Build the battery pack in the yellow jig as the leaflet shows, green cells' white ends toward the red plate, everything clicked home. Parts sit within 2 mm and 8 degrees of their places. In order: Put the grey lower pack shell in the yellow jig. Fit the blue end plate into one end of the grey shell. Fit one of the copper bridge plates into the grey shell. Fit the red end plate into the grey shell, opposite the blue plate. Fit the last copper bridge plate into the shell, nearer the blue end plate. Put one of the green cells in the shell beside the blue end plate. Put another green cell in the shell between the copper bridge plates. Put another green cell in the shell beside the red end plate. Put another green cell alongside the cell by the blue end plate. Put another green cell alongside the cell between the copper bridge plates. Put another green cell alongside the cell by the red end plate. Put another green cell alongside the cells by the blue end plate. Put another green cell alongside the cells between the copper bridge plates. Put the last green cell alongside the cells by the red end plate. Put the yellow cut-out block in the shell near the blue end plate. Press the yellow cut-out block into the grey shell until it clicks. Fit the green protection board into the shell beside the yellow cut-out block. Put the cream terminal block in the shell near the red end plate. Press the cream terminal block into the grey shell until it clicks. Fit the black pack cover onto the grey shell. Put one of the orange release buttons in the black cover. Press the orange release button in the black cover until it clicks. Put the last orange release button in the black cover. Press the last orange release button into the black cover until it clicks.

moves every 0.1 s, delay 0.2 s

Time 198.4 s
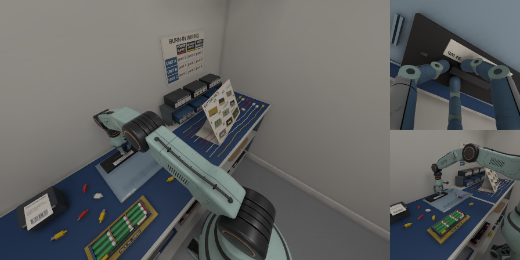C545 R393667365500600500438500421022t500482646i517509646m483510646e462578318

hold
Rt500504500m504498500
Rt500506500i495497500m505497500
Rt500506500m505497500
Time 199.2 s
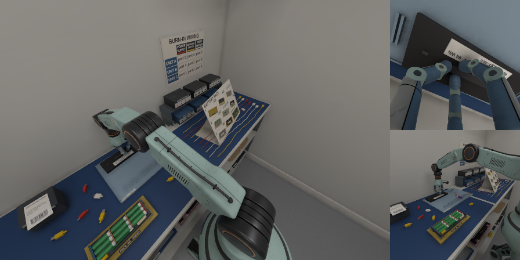C545 R393666365500600500439500421014t500486648i513507648m486508647e461578318

Rt500516492i482490489
Rm519490489
hold
hold
hold
R500500500
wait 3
Rt500509496i489494494m512494494
Rt500501499i498499499m502499499
Rt500498500i501501500m499501500
Rt500496500i503502500m497502500
Rt500493500i505503500m495503500
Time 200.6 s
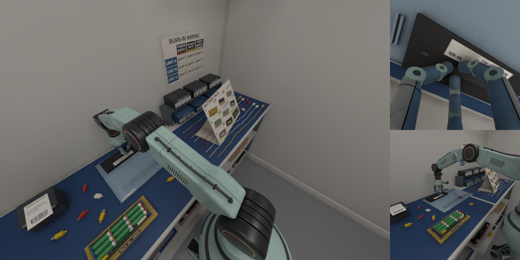C545 R393666365500600500439500421012t500487646i513507646m487507646e462578318

Rt500493500i506503500m494503500
Rm496503500
Ri502501500m498501500
hold
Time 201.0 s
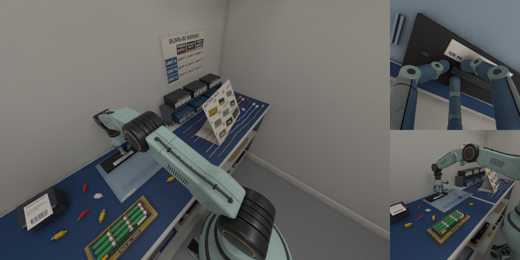C545 R393666365500600500439500421023t500481646i517510646m483510646e462578318

Rm501500500
Rt500504499i496498499m504498499
Rt500508497i490495496m510494496
Rt500512495i486492493m514492493
R499501500t500496502i503502502m497502502
R499501499i506505503m494504503
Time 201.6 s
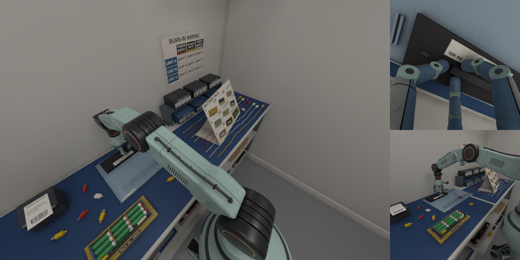C545 R393667365500600500439500421019t500483645i515508645m485509645e462578318

R499502499t500492503i507505503m493505503
Ri505504502
Rt500495501
Rt500503501i498499501m503499501
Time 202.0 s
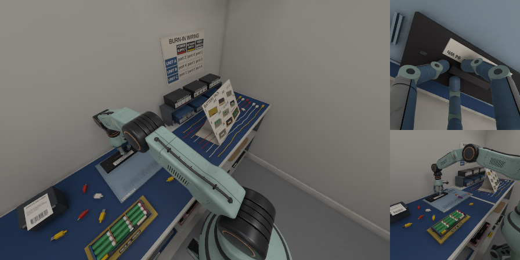C545 R393667365500600500439500421022t500481646i517510646m483509646e461578318

Ri497498501
Rt500505500i496498500m504498500
Rt500507499i495497499m506497499
Rt500506499i495497499m506497499
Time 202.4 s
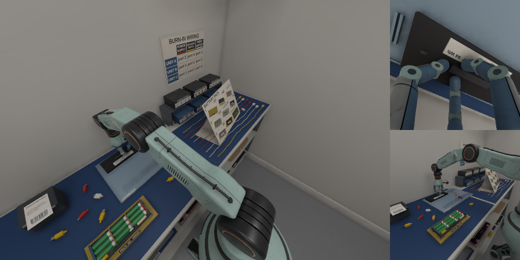C545 R393666365500600500439500421021t500482647i517509647m483510647e461578318

Rt500501500i498499500m505497500
Rt500504498i495497497m505496497
Rt500510495i488493493m512493493
Rt500516491i481490488m518490488
hold
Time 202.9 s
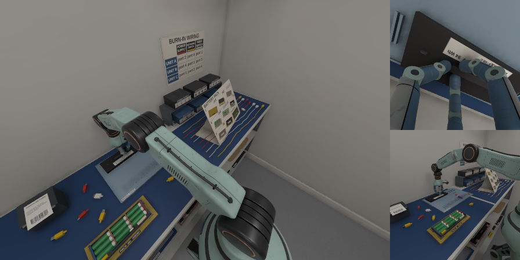C545 R393666365500600501439500421014t500485647i514508646m487507647e461578318

hold
Rt500514493
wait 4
R500495499
R500487499
R501479498
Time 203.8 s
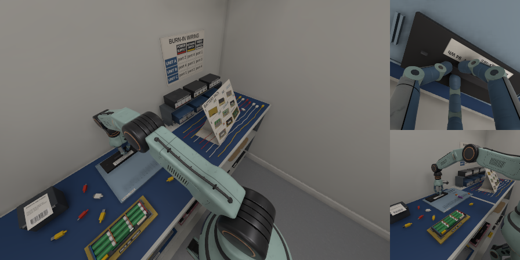C545 R393667365500600500439500421011t500487646i513507646m488507646e461578318

R504476493
R511478481
R518484467
R525488454500501500500
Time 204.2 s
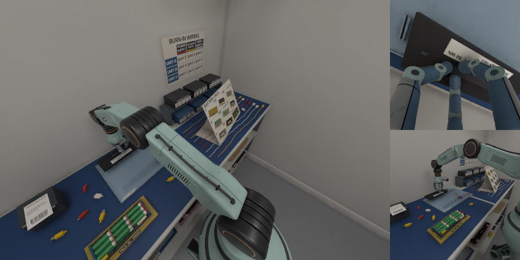C545 R394658362500600501439500421011t500487646i513507646m488507646e463572316

R530491446
R531494443500502499500
R532497442
R532499442499501499500
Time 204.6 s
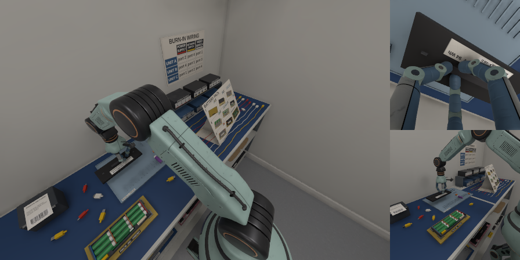C545 R406653342499600501438501422011t500487646i513507646m488507646e471550306

R532500442499502499500
R533501442
R532502443499501499500
R529504447
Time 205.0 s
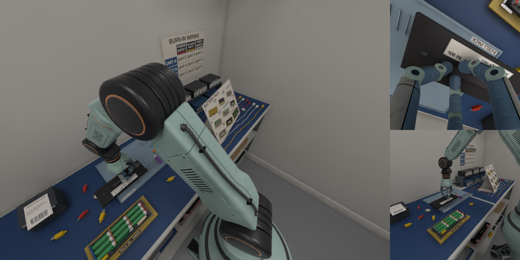C545 R421653316500600502436501424011t500487646i513507646m488507646e481535294

R526507452499501499500
R519508466m518491489
R510508481
R504506492499500500500
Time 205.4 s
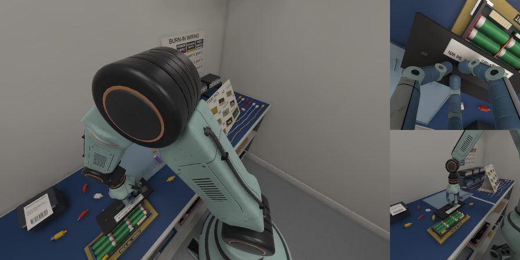C545 R434655295500600502435502424011t500487646i513507646m488507646e488528284

hold
hold
hold
hold
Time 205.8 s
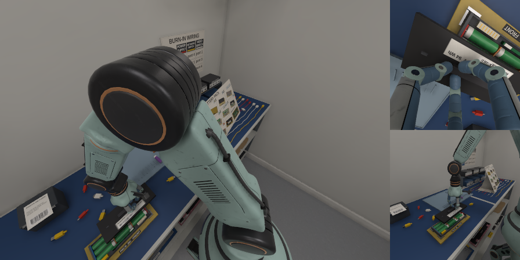C545 R435657291500600501435501424011t500487646i513507646m489507646e488527282

R499500492
R497501482
R496501472500501500500
R495500468
R496500471
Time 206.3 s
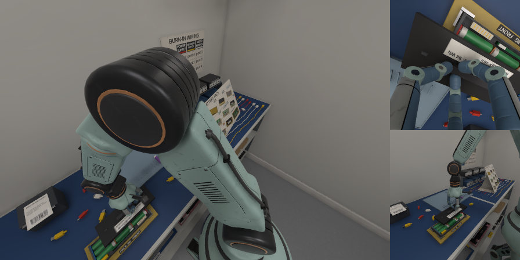C545 R435658288500600501435501424011t500487646i513507646m489507646e488527281

R497501478499500500500
R498503489
R499504497
R500506500
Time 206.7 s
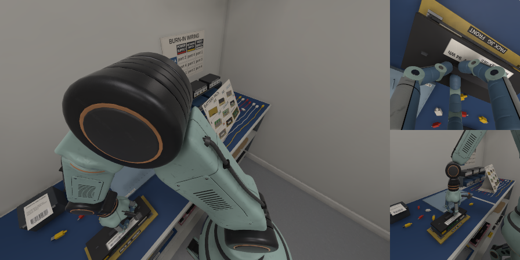C545 R433658276501600501434501425011t500487646i513507646m489507646e486527276

R501507500
R500507500
R500506500
R500504500
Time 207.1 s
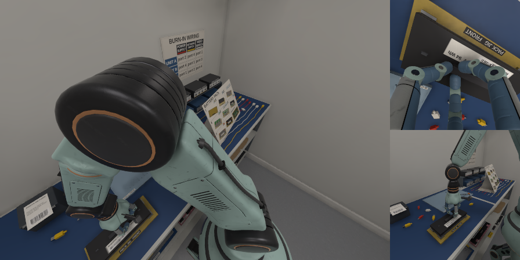C545 R433661275501600501434501425011t500487646i513507646m489507646e484529276

hold
hold
R500504500
R500508500t501513494i481491489m518492489
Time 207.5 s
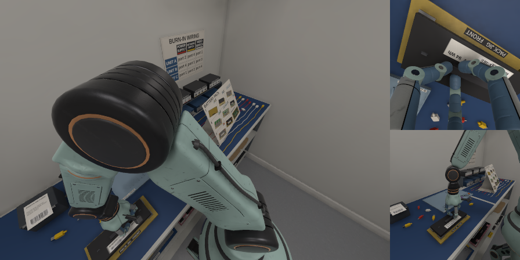C545 R433662275501600501434501425011t500487646i513507646m489507646e483529276

R500511500
R500514500t500514493i482490489m517490489
R500514499
hold
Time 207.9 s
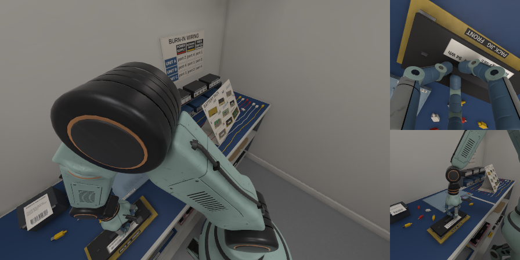C545 R432663275500600501434501425011t500487645i513507645m489507645e482530276

hold
R500509499t500507497i491495496m509494496
R500505499t500501500i499500500m501500500
R500502499t500498500i502501500m498501500
R500499500t500496500i503502500m496502500
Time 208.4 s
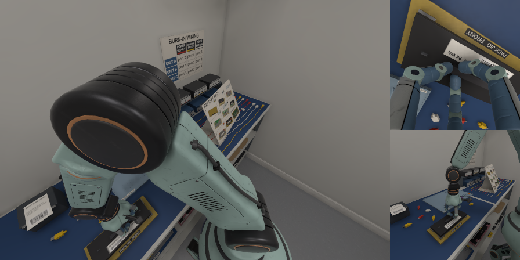C545 R433663275500600501434501425011t500487645i513507645m488507645e482530276

R500494500t500493500i505504500m494504500
R500489500t500492501i506504501m494504501
R500488500t500495501i503502501m496502501
R500489500
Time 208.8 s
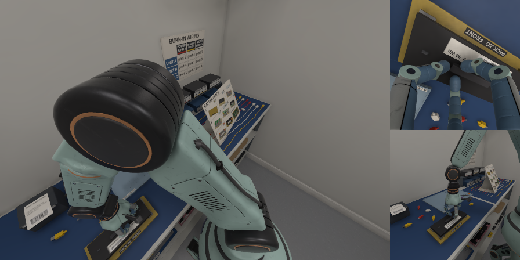C545 R433661275501600501434501425023t500481646i517510645m483510646e484529276

R500493499
hold
R500500500i501500500
hold
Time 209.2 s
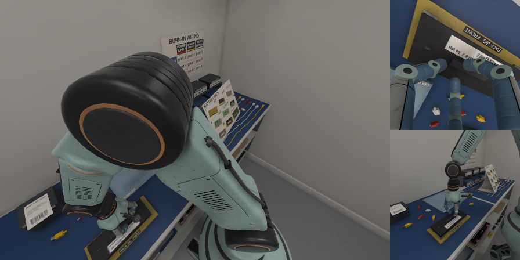C545 R433657275500600501434501425029t500478647i519511646m481511646e487527276

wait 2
Rt500497501i502502501m497502501
Rt500482505i514509505m485509505
Rt500465505i533519505m467519505
Rt500450500i543525500m457525500
Rt500462496i536521495m464521495
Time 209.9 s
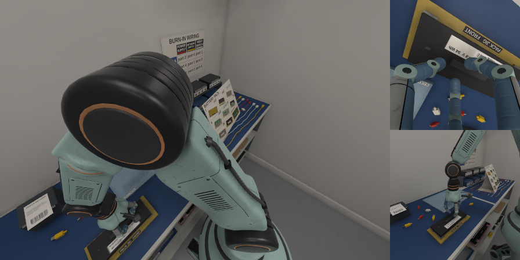C545 R433657275501600501434501425040t500472649i524514648m476514648e487527276

Rt500475494
hold
Rm496502499
hold
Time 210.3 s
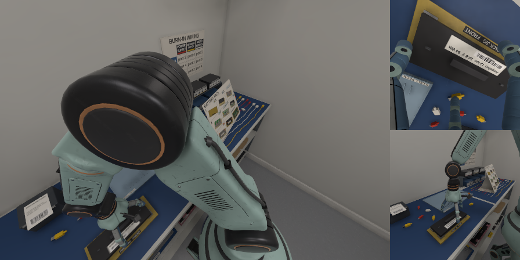C545 R433657275501600501434501425140t500421648i567539648m433539648e487527276

Rt500501500i501500500
Rt500514500i490494500m511494500
R500498501
R500497504t500511499i491494499m509495499
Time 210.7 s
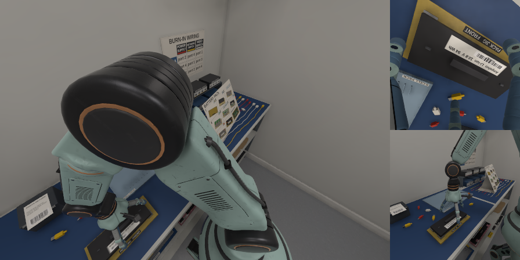C545 R433657275501600501434501425142t500417646i571541647m429541647e487527276

R500497508t500507500i491495499m508495499
R500497512500499499500t500505500i490494500m509494500
R500497516500498499500t500505500i489494500m510494500
R501497520500497500500t500505500i489494500m510494500
